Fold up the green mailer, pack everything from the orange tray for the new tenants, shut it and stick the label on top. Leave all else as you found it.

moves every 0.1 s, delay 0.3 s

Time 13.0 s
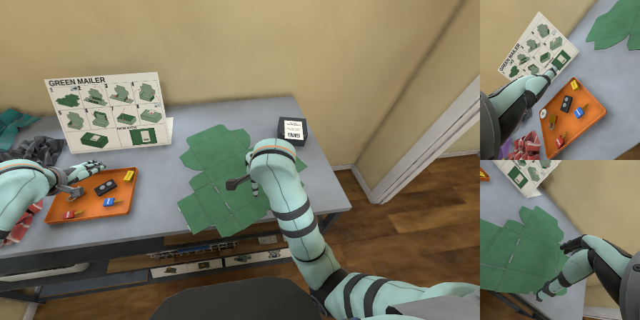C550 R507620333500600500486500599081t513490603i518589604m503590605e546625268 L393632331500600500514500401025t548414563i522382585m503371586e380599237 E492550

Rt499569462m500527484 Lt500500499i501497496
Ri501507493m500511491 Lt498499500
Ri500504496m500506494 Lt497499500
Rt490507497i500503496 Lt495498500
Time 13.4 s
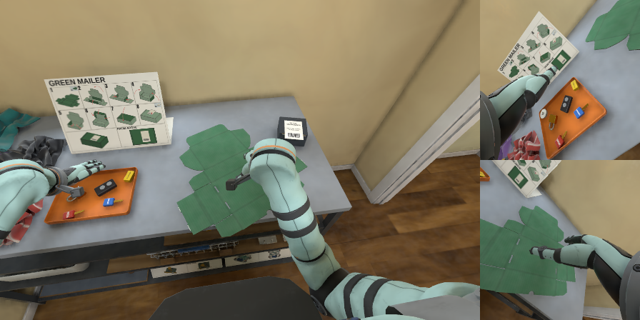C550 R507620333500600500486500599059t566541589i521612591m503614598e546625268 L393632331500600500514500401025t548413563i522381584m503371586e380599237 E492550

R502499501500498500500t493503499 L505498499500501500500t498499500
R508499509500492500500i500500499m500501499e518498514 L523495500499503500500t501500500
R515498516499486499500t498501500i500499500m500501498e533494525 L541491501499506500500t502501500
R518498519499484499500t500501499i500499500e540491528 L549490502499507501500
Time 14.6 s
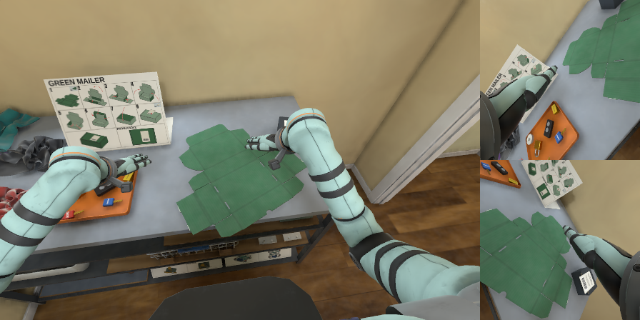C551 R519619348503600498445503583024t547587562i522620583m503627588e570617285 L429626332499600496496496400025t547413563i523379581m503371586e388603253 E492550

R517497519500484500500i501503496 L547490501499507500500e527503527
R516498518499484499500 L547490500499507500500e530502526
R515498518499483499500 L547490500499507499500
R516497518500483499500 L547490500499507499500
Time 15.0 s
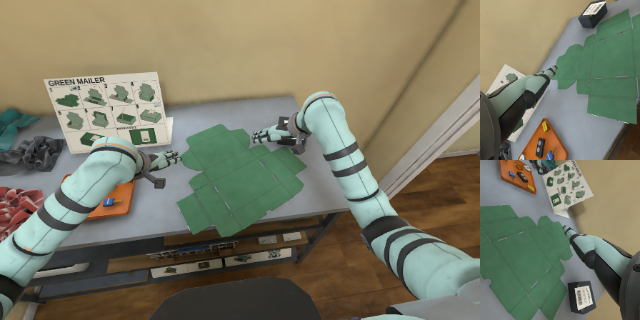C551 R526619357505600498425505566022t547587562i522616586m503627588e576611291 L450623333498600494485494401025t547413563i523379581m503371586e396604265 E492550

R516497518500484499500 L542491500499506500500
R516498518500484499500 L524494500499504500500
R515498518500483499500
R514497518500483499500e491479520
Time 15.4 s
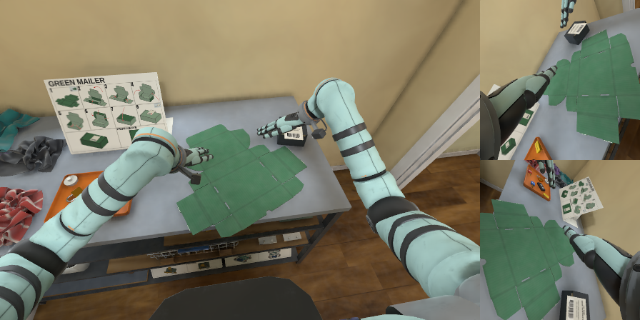C551 R533619365507600498411507544023t547587562i522618585m503627588e578604298 L471619334497600492474492404025t547413563i523379581m503371586e410604277 E492550

R512496516500485499500
R506497508500492499500
R502498501
hold
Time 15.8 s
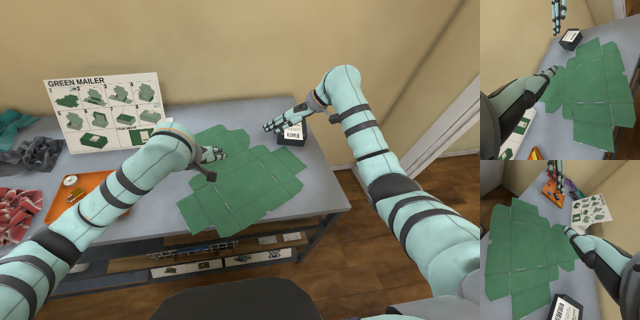C551 R540619374508600499402508519023t547587562i522618585m503627588e576596306 L477618334497600491471491405025t547413563i523379581m503371586e414603280 E492550

hold
R500498499500500500500
hold
L499498499
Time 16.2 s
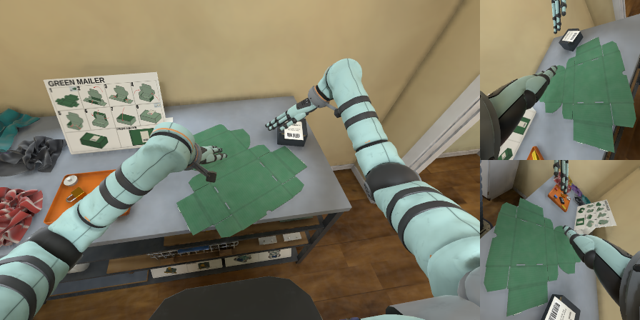C551 R543618376508600499401508512023t547587562i522618585m503627588e576592308 L477618334497600491471491405025t547413563i523379581m503371586e414604280 E492550

L499498498
L499498498
hold
hold
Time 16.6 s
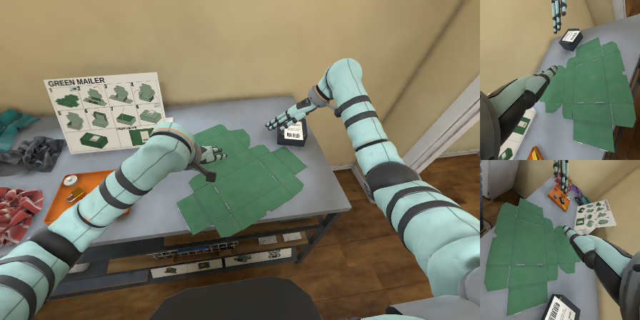C551 R543618377508600499401508512023t547587562i522618585m503627588e575592309 L477618334497600491471491405025t547413563i523379581m503371586e414604280 E492550

hold
R499502499e502502501 L499502499e499503501
R499508499e506506502 L499508499e496506503
R500514498e508512502 L500513499e494510505
R500517499e509515502 L500518499e494514506
R499522499e508518502 L500522499e494517505
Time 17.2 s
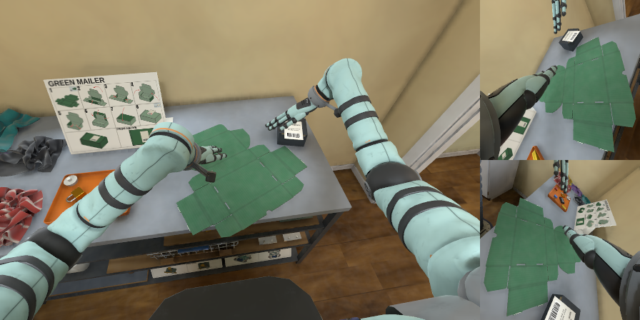C551 R543618377508600499401508512023t547587562i522618585m503627588e576592309 L477618334497600491471491405025t547413563i523379581m503371586e413603280 E492550

R500523499e507519502 L500523499e495518504
R500520499e505518503 L500520499e496517504
R500518499e505518503 L499518499e496517505
R499518498e505518503 L499518498e496518506
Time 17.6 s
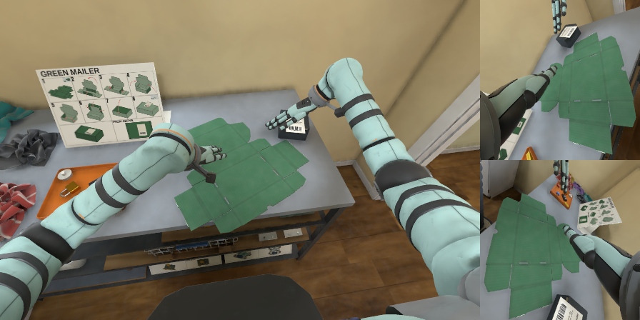C551 R543619375509600499401509512023t547587562i522618585m503627588e580591307 L477619332497600491471491405025t547413563i523379581m503371586e411601280 E492550

R499516498e505518504 L500517499e497518506
R500517499499500500500e504518504 L500517499e497517506
R500517499e505518504 L499517499e496517506
R500518499e506519504 L499518499e496518507
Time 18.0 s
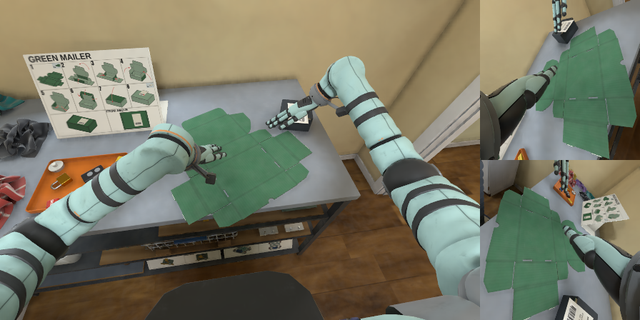C553 R543620372509600499401509512023t547587562i522618585m503627588e584590305 L477619329497600491471491405025t547413563i523379581m503371586e410600279 E492550

R499518499e506520504 L500518499e497518507
R500518499e506519504 L500518499e497518507
R500517499e506518504 L500518499499500500500e496517507
R499518499e507518504 L499519498e496517507
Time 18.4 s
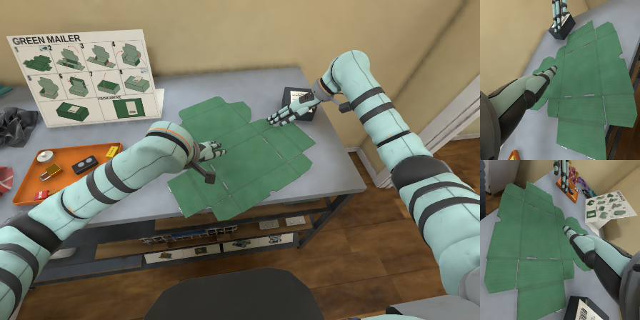C554 R544619368509600498401509512023t547587562i522618585m503627588e587589302 L478618325497600492471491405025t547413563i523379581m503371586e408598277 E492550

R499518499e507518504 L499518499e495517508
R500516499e508518504 L500516499e495516510
R500516498e508517504 L500517499e495516510
R500516498e509515504 L500516499501500500500e494514511
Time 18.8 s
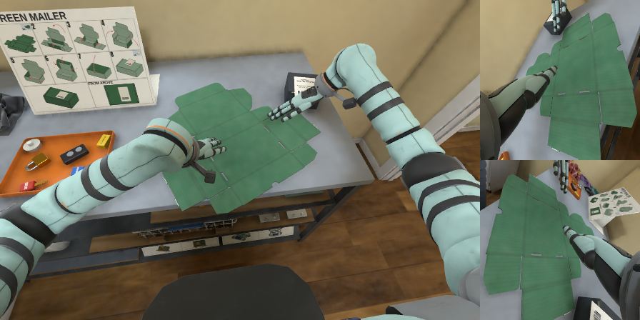C556 R544618364509600498401509512023t547587562i522618585m503627588e591587299 L478617321497600491471490405025t547413563i523379581m503371586e407596276 E492550

R500511499e510512506 L500512498e494510514
R499505499501500500500e508506505 L499506498e494503513
R499500498e505500503 L499500499e496496507
R500497498e501497501 Le498495502
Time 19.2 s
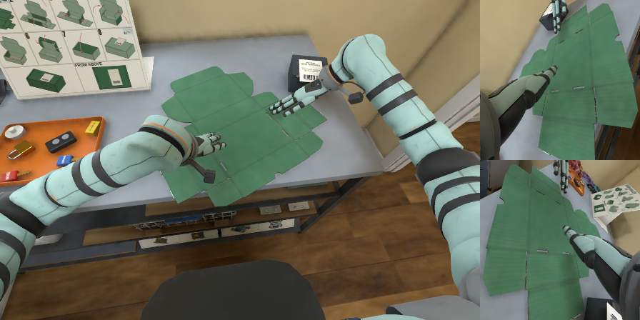C559 R545616358509600498401509512023t547587562i522618585m503627588e596584295 L479615315497600491471491405025t547413563i523379581m503371586e406592276 E492550

hold
hold
hold
R499513501 L501513502
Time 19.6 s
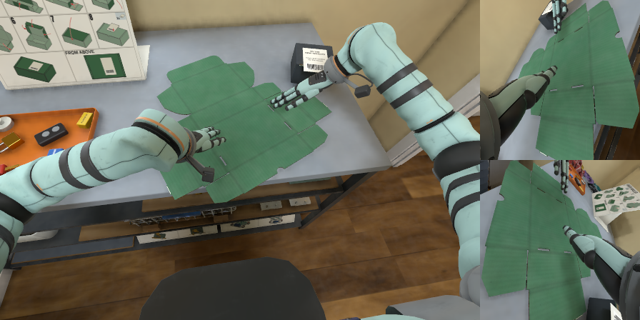C560 R546612355509600499401509512023t547587562i522618585m503627588e600580293 L480612313497600492471491405025t547413563i523379581m503371586e404587277 E492550

R499525502499500501500 L502525503
R500524501 L501524502500500499500
R500518500 L500519500
R499515499 L499517499
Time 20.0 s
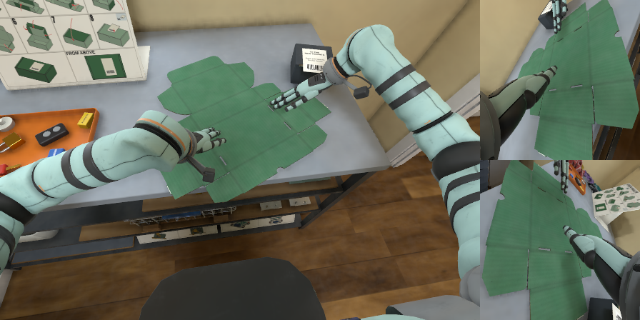C560 R546615356509600499401509512023t547587562i522618585m503627588e599582293 L480614313497600492471491405025t547413563i523379581m503371586e405589276 E492550

R499514499 L499515498
R499511499 L500509499m501500500
Ri500502497m501497503 L499506501
Ri501502497m502499501 Li500501501m502503504
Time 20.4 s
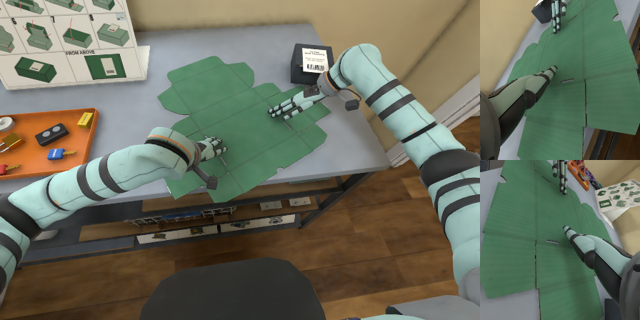C560 R546623357507600498401507512023t547587562i522618585m503628587e597586292 L480624314498600492471491405026t547413563i523379581m503370584e405594272 E492550

Ri501502497m502496503 Lm502504505
R497505498499500495500i501502496m502498501 L497503501497501501500i500502502m501505506
R490505490499504495500i500502496m502496503 L486503504497505501500m501506507
R482505482498509496500i500502496m502498501 L474503508497510501500i499502503m501506507
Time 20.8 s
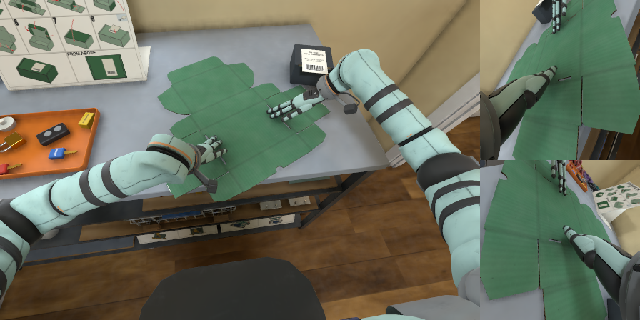C560 R546625358504600499401504513025t547587562i522619583m503630584e597588293 L480626315498600494471494405028t547413563i523378580m503367580e404596272 E492550

R479505478498511495500i500499500m503495503 L468503510497512501500m499507508
R478504477499511495500i501501496 L466503510497511501500i498503503m498507508
R478504477498511496500m505495503 L466503510497511501500i498501502m497508509
R479504477498511497500i503501496m506494505 L467503509497511501500m497508509
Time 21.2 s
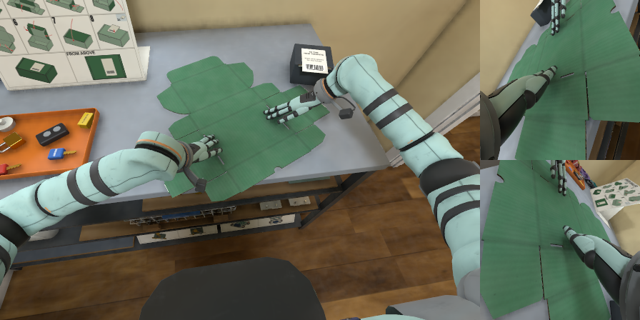C560 R542625354504600499402504521026t547587562i522620582m501631583e598589290 L475626317497600495463494407028t547413563i523378580m506367580e399594269 E492550

R479503477498510497500i502501496m506495506e497508495 L467503509496511501500i498503503m496509510
R479502476498510497500i502500500m507494507 L466503510496511502500i498502502
R479502477498511497500i500499502m507494508 L466504510497510502500m495510511
R481502479499510498500i499499504m508493509 L469504508497510502500i498503503m495511512
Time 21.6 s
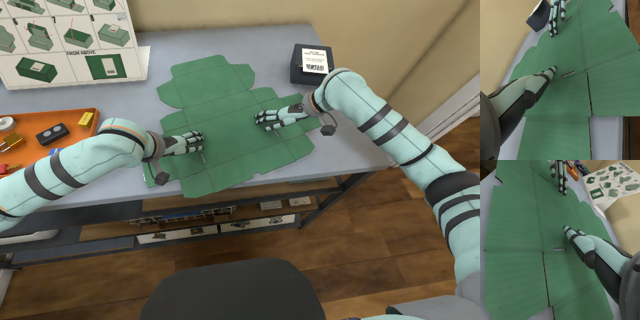C560 R533626345505600498408505539027t547587562i522621578m500632579e601592285 L461626321497600496446495416027t547413563i523378580m506368581e388588263 E492550

R488502486499505498500m507492510 L479504505m494511513
R495502494498501498500i499498503m505491511 L490503502497500502500m494512513
Ri499498503m504491511 L496504500497499502500m493512513
Rm503491512 Li499503504m493514514
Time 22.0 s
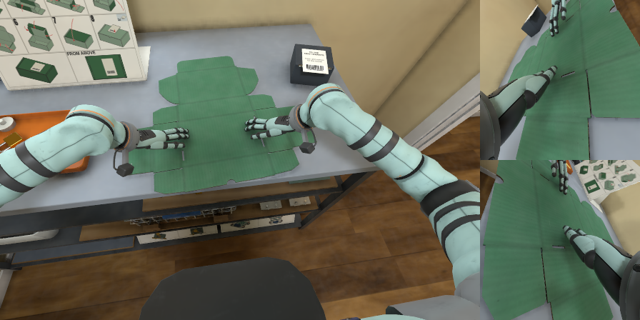C560 R525626335505600497416506554027t547587562i524622578m504633579e600596283 L448626325496600496431495427027t547413563i522379580m506368581e382582259 E492550

Rm503490512 Lm493514514
R500501499i499498503m503489512 L497502500i500503503m493514515
R500491502i499497503m502490511 L497494501m493515515
R501482507498498497500i499498502 L498486503497497503500i501502502m493515515
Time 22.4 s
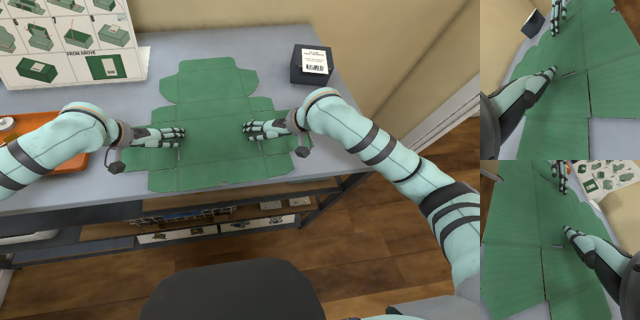C560 R523626334504600497417505556027t547587562i523622580m505633580e599596283 L447625326497600497430495429026t547413563i521380581m505368582e381581258 E492550

R503488518499496498500m500491509 L502491511497495502500i501499499m495515513
R505499527499495499500i500501498m498500500 L506501516498495501500i501497497m497507506
R504510519m497505495 L505510511m498503501
R502516506500499499500m497503497e492510498 L502516504498498502500m498501500
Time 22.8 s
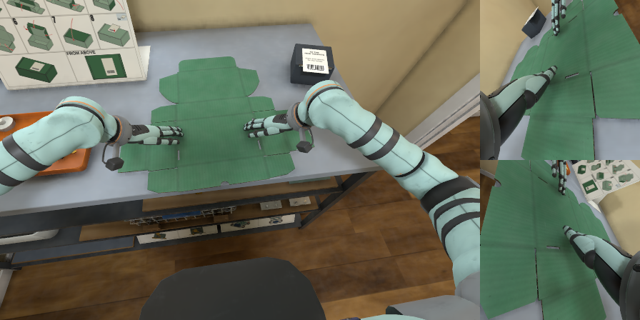C560 R524622335506600496417507555022t547587562i522619583m507624590e600593285 L447622326495600496431494428021t547413563i521383584m500377592e381579259 E492550

R500513501m497503497 L500515500m500503501
R499509501m498500500 Lm501506505
Ri500500501 Lm503505505
R500505502m500499501 Lm504506506
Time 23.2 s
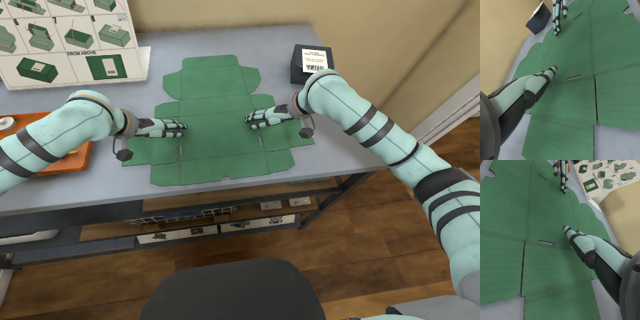C560 R525624344506600496414507551025t547587562i522620581m504629585e597593288 L448624332496600496435495424022t547413563i522380582m496377591e384581263 E492550

R500504500i501499501 L500508500m506505506
R501503489i501499501m500497504 L501507490m507505506
R501503477498501498500m501497505 L502506478495501502500m508506507
R502502469i501499502m502495507 L503505471495502502500m510507508
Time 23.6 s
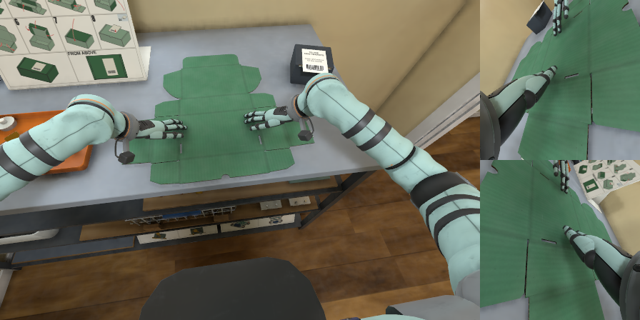C560 R525626344505600497414506551027t547587562i522621580m503633580e596595288 L448625332497600498435496424023t547413562i522380582m495374587e384582263 E492550

R502501465m503494508 L503503468m511508510e494501489
R501502465498500497500i502498503m504494508 L502503467496503503500m512509511
R501502466m505494509 L501504468m512509511
R501503466498500498500i502498502m505493510e508503487 L501504469m512510512
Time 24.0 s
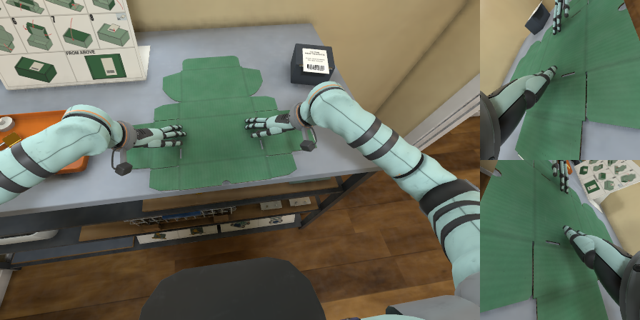C560 R526626335505600497415506552029t547587562i521623579m500634578e601595282 L449626324497600497435496424026t547413562i522379580m494369582e381582257 E492550

R501503467m506492510e507504486 L502504470i500502502m513511512
R501503477i502498502m506491512 L502503478495503502500m514510511
Ri502497504m507491511 Lm514510511
Rm507490511 L500505496496502502500i499501502m515510510
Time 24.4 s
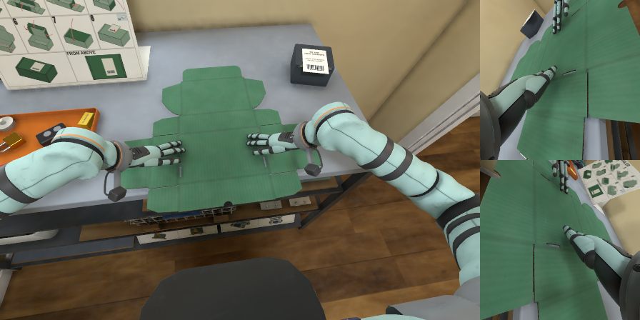C560 R527626322505600497416506554028t547587562i522622580m499633580e606596276 L449626311496600497435495424027t547413562i523379580m498368582e377582250 E492550

Ri501497503m508491510 Li499502502m515511510
R500504497i500496504m508490511 Li499502502m515512511
R500504496i500496504m509490511 L502504496i498502502m515512511
R502504485497499497500i500498501m509489511 L503504486m514515513
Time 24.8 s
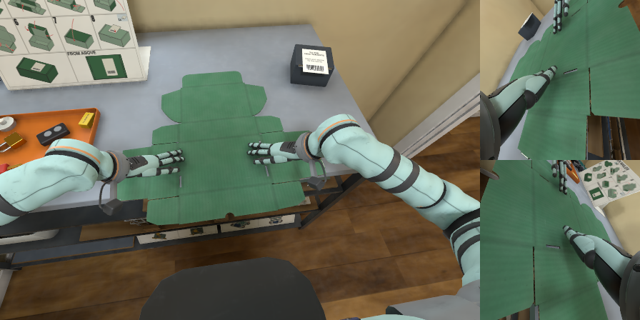C560 R527625317504600497416505554026t547587562i524621582m499632582e608597273 L449626307496600497434495425026t547413562i523379581m501368582e376581247 E492550

R504504472497500497500i500499501m510489512 L504504474496504503500m514516513
R503504475m510488512 L504504478
Rm510486513 L502505489m510515513
R500504496i500499501m510487512 Lm509514512
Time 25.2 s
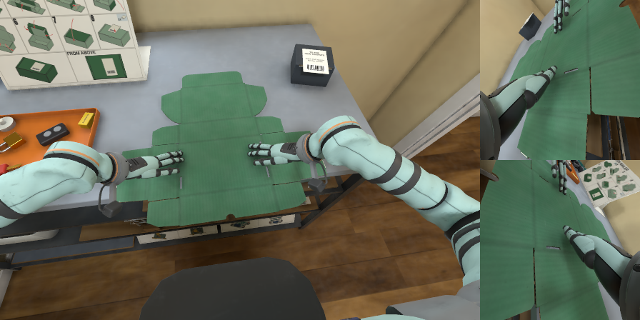C560 R527625315504600497416505554026t547587562i523619582m501631583e609597271 L450625304497600497434496425026t547413562i522380581m506369583e376581246 E492550

Rm510486513 Lm509513512
Ri499500500m509485513 L500505498
R498505506497499496500m509485513 L498505509496503503500i499500500m508514513
R497505516497500496500 L496505522496504503500i500499500m507515514
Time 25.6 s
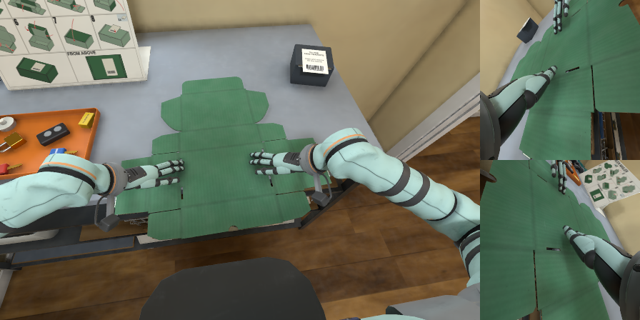C560 R528625310504600497417505555025t547587562i523619583m503630583e610597269 L450625300497600497433496426025t547413562i522380582m508370583e374581244 E492550

R497506515i499501499 L497506520m503515513
Ri500501499m505488510 L498506511m498513512
Rm501487511 Li497500500m496512512
R500507502m500489511 L499507503i497501500m494512512
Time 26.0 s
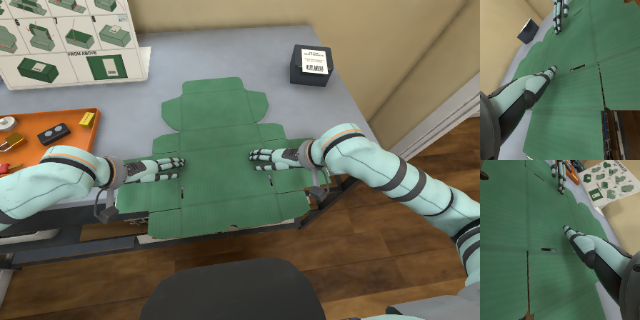C559 R527625314503600498417504556023t547587562i522619583m510626587e609597272 L450625305497600497431496427023t547413562i524381583m516373586e375581248 E492550

R500506502496500496500m498489511 L499506502496500504500m492511511
R506496508496498498500m497489510e502493507 L499497497496502503500i498499498m491510510
R514484517496494500500m496492508e508484509 L500485491497505502500i498498498m490509510
R520485522497490505500m495493506e512484503 L501485487499509500500i499497498m492508508
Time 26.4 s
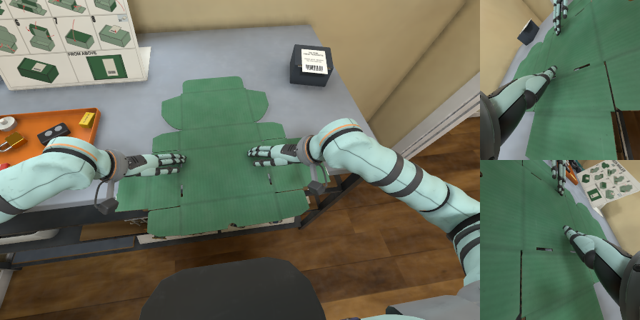C559 R526625316503600498417503556023t547587562i523620582m513625588e608597273 L449625307498600498430497429022t547413562i525382584m517374587e375581249 E492550

R525492522499488509500m493503498e511491494 L503492482501513497500m493499500
R526497520500488511500m494508494e506497492 L504497479502514495500m496491491
R526500521500488512500m495510492e500501496 L503500480503514495500i500500499m498490490
R525502524499487513500m498508493e495504502 L502502482503514494500m500492492
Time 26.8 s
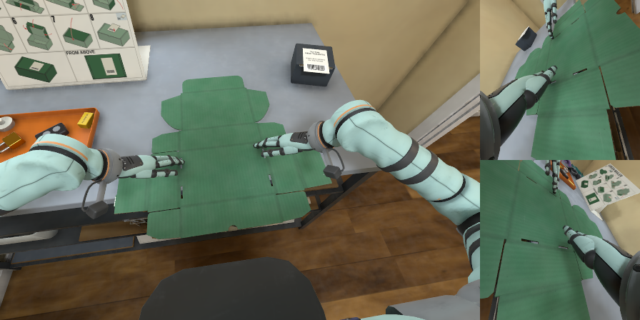C560 R532620320498600495412501548019t547587562i523620582m510617597e612592271 L450621302498600497424497435019t547413562i523380582m507382596e374576245 E492550

R524502525499487513500m499504495 L502503484503514494500
R524503525500487512500m500503497 L503504482503515494500i500501500
R524505524500487512500m500500499 L505504479503514494500
R521511525499488513500m500499500 L509506472502513493500i500501500
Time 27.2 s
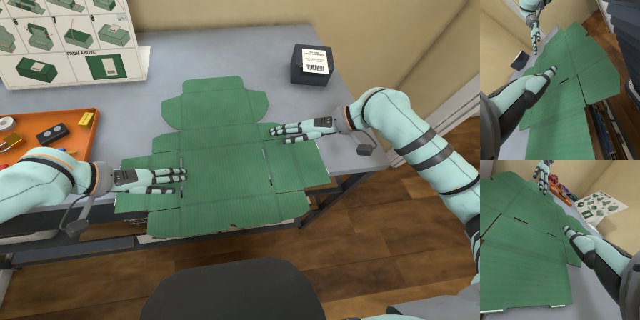C560 R543620331480598492406483530023t547587562i522620582m504626589e613593270 L451621295506600502412506453024t547413563i523380583m503373587e371575239 E492550

R516519525498488512500m500500499 L513510465502511493500i500497496
R509515517499492508500m500503496 L516512462502509493500e503515479
L517512462501508494500e504517479
L512508473500506496500
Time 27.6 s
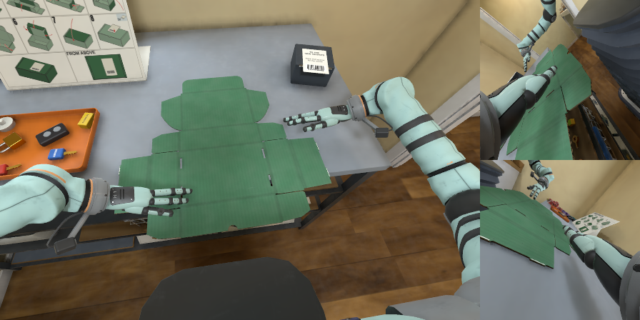C560 R552623342462591485408464512023t547587562i522620582m504626590e607593278 L454623285516599504405517473023t547413562i522383586m503371586e370575232 E492550

L505502488
R500500499500500499500
R500500500
hold
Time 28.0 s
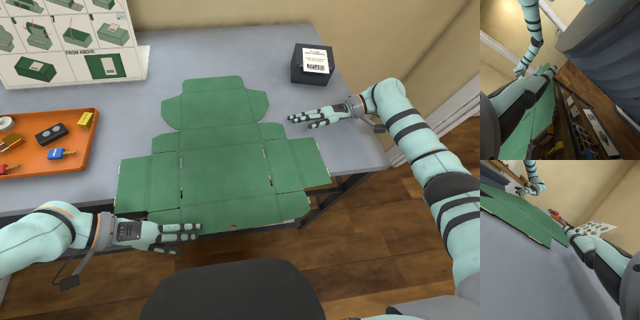C560 R555626346456588481410457505023t547587562i522620582m504626589e601592284 L461628270525597504404526485024t547413562i522382585m503371586e371580223 E492550

hold
R500498498m500499500
R500497497m500503496 L501499499
Rm500503496
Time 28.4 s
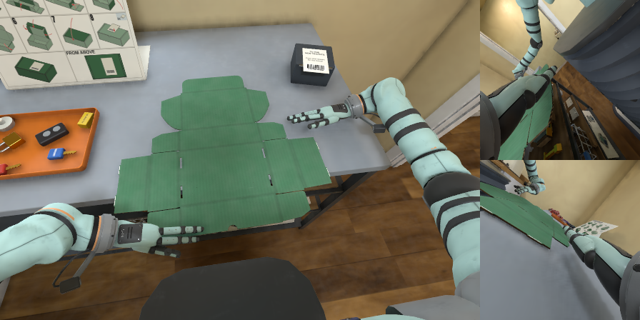C560 R555627347457588481410457505023t547587562i522620582m504626589e601592284 L461628270526597503404526486024t547413562i522382585m503371586e371580223 E492550

hold
hold
B502499500
B509494500
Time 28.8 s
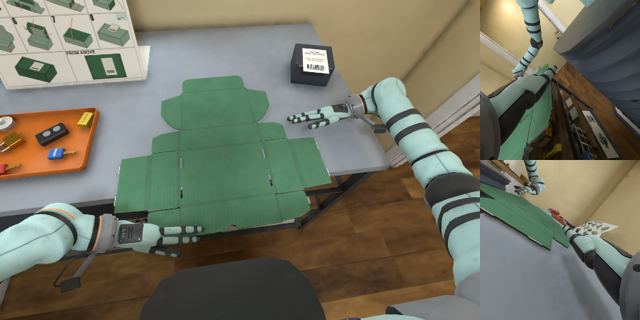C560 R555626346457588481410457505023t547587562i522620582m504626590e601592284 L462628270526597503404526486024t547413562i522382585m503371586e371581224 E492550

B517489500
L502500503500500500500 B518489500
hold
hold
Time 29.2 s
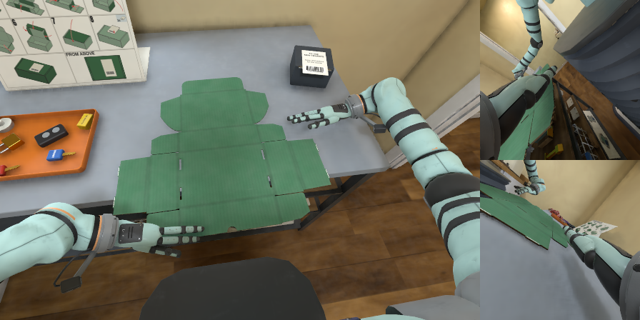C560 R555626347457589482410458505023t547587562i522620582m504626589e602593285 L462628271526597504405526486024t547413562i522382585m503371586e371581224 E492550

hold
hold
hold
hold
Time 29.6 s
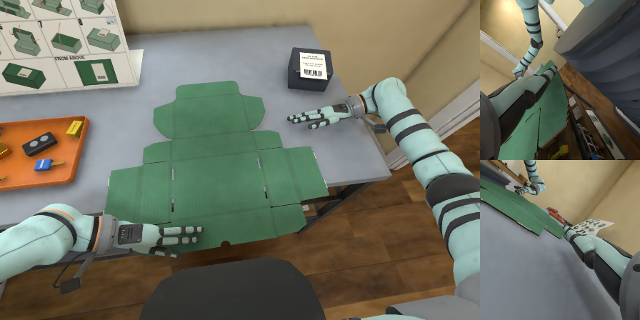C560 R554626345457588481410457506023t547587562i522620582m504626589e601592282 L461628269526597504405526486024t547413562i522382585m503371586e370581222 E492550

hold
hold
hold
hold
